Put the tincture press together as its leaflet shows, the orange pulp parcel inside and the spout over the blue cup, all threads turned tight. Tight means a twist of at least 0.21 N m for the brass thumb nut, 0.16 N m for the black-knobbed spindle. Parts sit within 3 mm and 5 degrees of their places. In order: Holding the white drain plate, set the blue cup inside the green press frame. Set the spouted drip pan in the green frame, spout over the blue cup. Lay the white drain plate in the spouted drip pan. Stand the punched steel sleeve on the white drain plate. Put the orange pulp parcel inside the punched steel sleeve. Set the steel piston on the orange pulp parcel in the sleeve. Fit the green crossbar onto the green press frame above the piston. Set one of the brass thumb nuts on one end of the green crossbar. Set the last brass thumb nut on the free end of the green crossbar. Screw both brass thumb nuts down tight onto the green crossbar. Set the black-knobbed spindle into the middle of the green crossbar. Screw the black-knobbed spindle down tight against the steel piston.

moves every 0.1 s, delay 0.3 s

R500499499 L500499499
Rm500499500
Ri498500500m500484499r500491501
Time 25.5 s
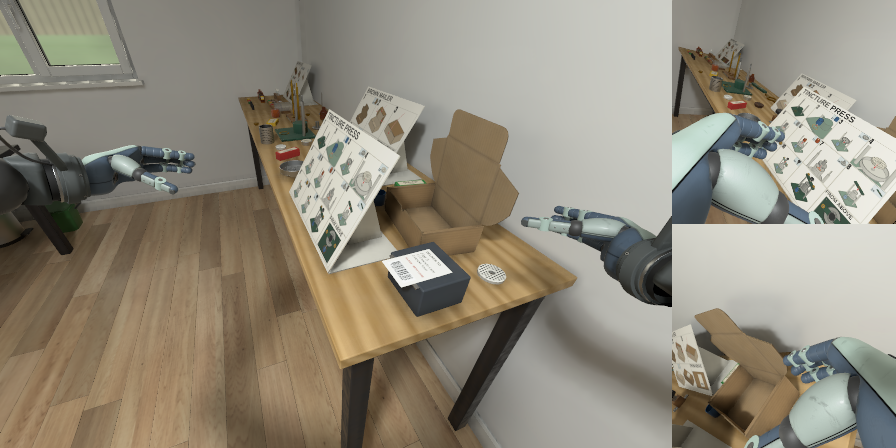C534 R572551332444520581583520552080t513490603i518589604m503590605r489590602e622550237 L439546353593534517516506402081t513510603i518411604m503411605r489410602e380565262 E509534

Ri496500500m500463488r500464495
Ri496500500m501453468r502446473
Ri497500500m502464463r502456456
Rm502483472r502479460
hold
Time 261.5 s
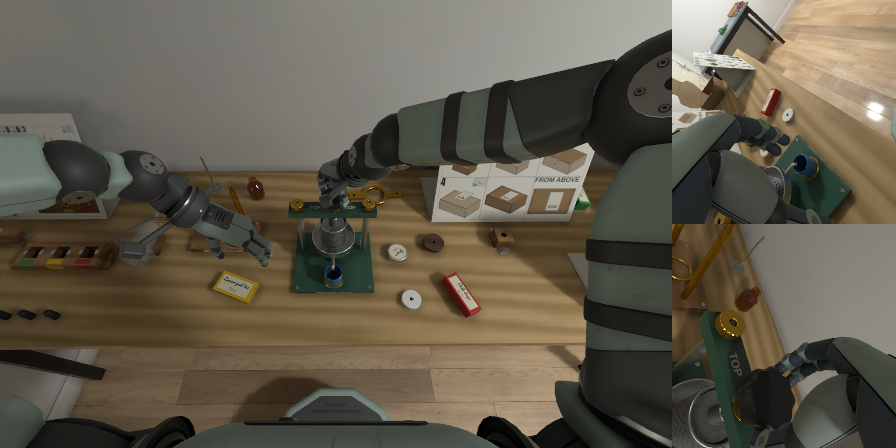C554 R499614353501600501447499585049t507508604i521571605m505569606r492535548e558526295 L458612313500600499400500509073t512503604i520418606m506418605r492466555e400525267 E500554

R509476499498499503500t504491500i498510500m500510500
R517478500496499506500m500507500r500500504
R527482501494499511500t502497500i499503500r500500503
R533486501491498514500i499499500
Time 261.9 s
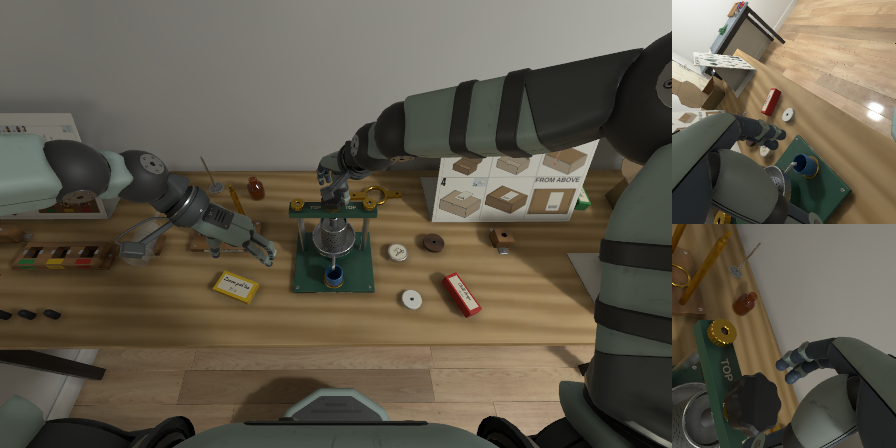C554 R500608353500600501447499585064t510501604i521579606m505577606r492534551e559524293 L458612313500600499400500509081t512510603i520411604m506410605r492466555e401525267 E500554

R536487500490498515500i500498500
R536487500490498515500t501498501i500501500m500502500r500500501
R535486500489498516500t501495500i500505500m500506500
R535487500489499516500t500493499i500507499m500507500
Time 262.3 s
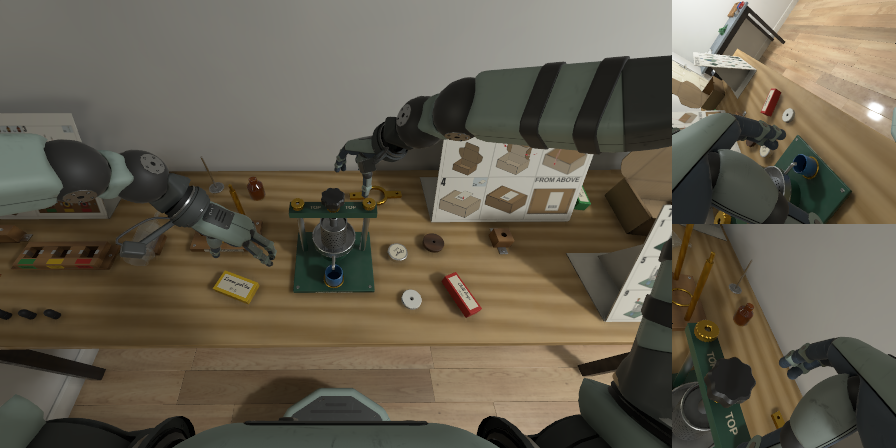C554 R510601354483598490445499583073t512497604i520583606m505582606r492534555e574525290 L458612313500600499400500509081t512510603i520411604m506410605r492466555e401525268 E500554

R534488500490499515500
R531488500491499514500
R524491500493499511500
R516494500495499507500
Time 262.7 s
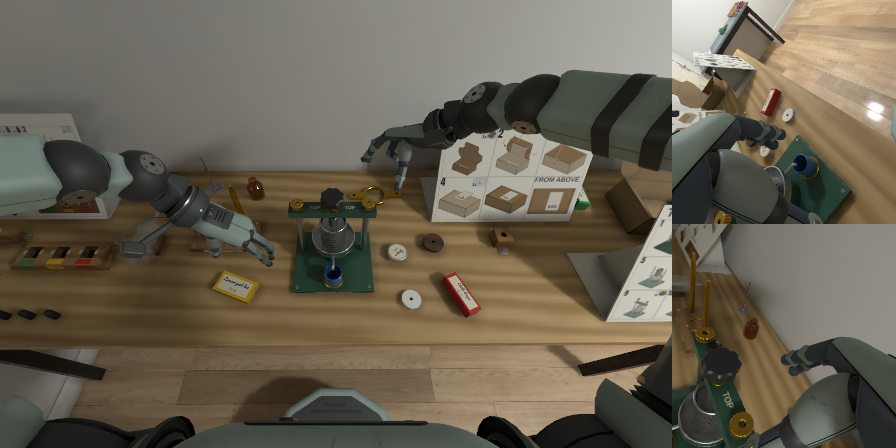C554 R525595354461589474443499582080t513491604i520588605m505588606r492534555e592532287 L458612313500600499400500509081t512510603i520411604m506410605r492466555e400525268 E500554

R507496499
hold
R499499498500500500500
hold
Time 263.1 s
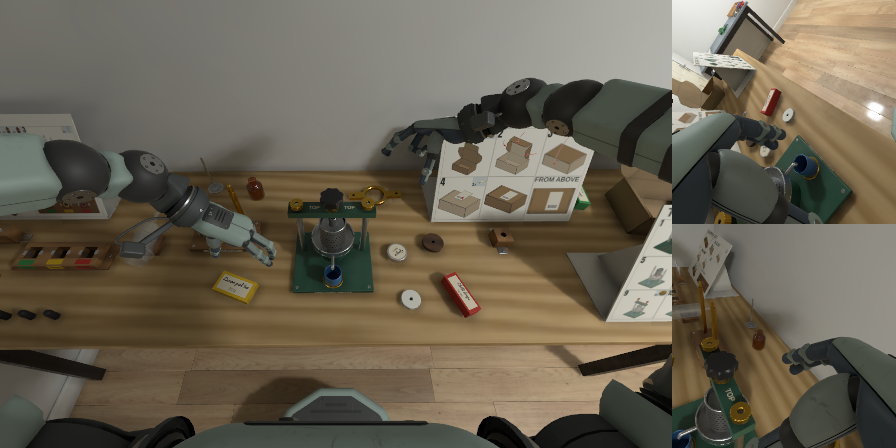C554 R534592354450579465442499581080t512489603i520589604m505589606r492534555e599539285 L458612313500600499400500509081t512510603i520411604m506410605r492466555e400525267 E500554

hold
hold
R499500499
L501500499
hold
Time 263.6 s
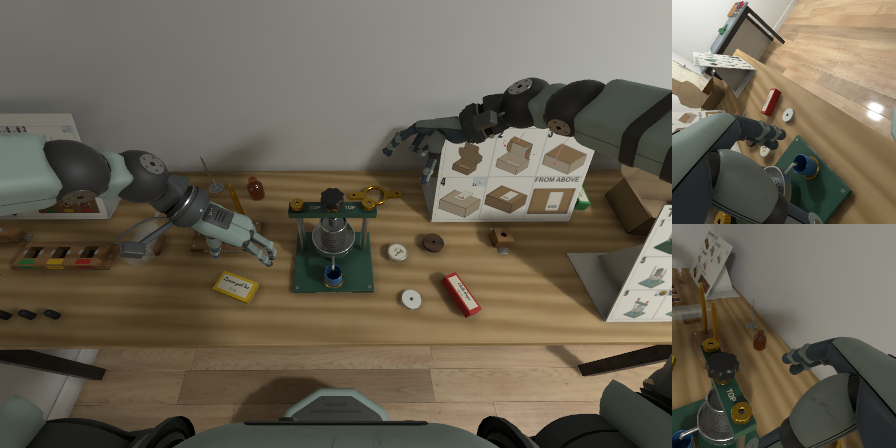C554 R534591354450579465442499581080t512489603i520589604m505589606r492534555e600539285 L458612313500600499400500509081t512510603i520411604m506410605r492466555e400525268 E500554

hold
hold
hold
hold
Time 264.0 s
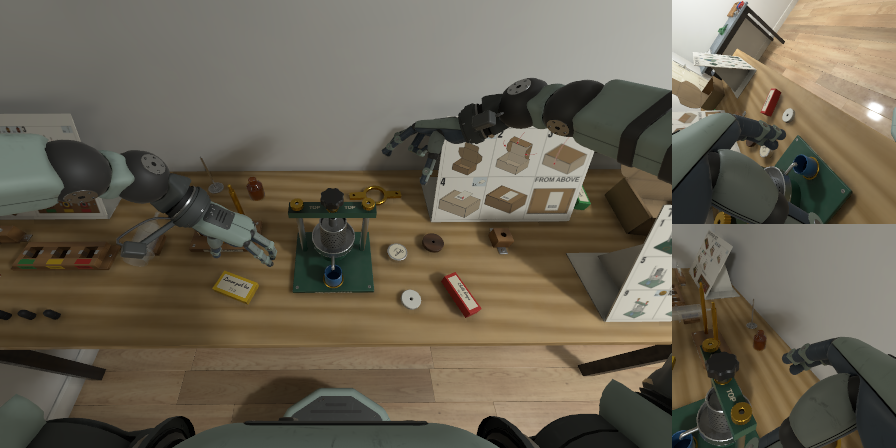C554 R534592354450579465442499581080t512489603i520589604m505589606r492534555e600539285 L459612313500600499400500509081t512510603i520411604m506410605r492466555e400525268 E500554

hold
hold
hold
hold
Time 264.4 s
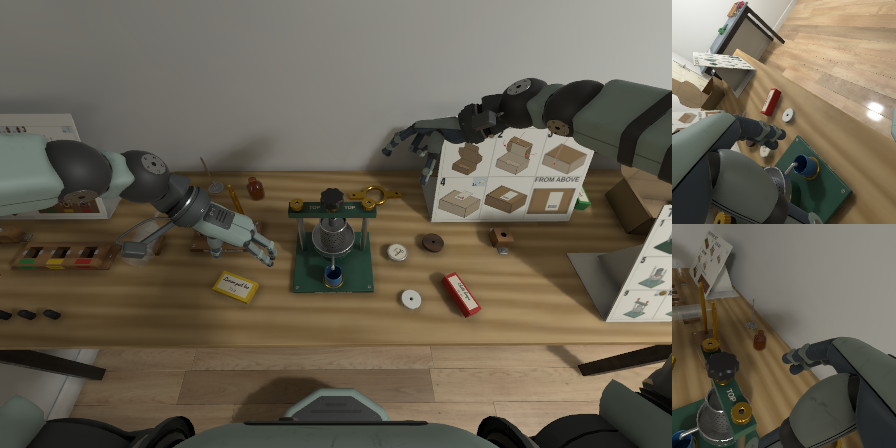C554 R534592354450579465442499581080t512489603i520589604m505589606r492534555e600539285 L459612313500600499400500509081t512510603i520411604m506410605r492466555e400525268 E500554

hold
hold
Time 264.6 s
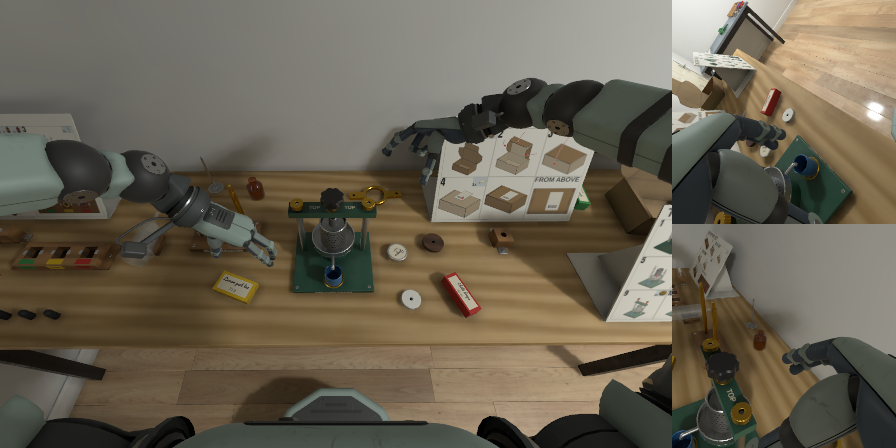C554 R534592354450579465442499581080t512489603i520589604m505589606r492534555e600539285 L459612313500600499400500509081t512510603i520411604m506410605r492466555e400525268 E500554

hold
hold
hold
hold
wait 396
done
